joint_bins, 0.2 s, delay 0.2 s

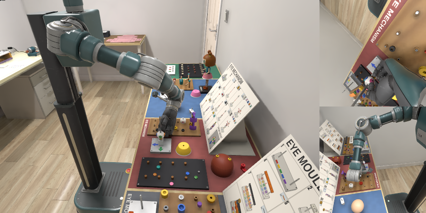R joints 73 12 -124 76 -100 107 160, 406 -190 61, -10 -99 4, -31 0 -95, 9, tips 18 30 106, 18 64 108, 6 43 74, -10 41 66, -22 39 60. Torso joints 755. Base. Camera 473 -872 615, -8 85 -52, 100 8 -4

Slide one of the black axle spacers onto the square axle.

132 126 128 136 130 129 112 31 128 128 128 128 128 128 128 128 128 128 128 128 128 128 128 128 128 128 128
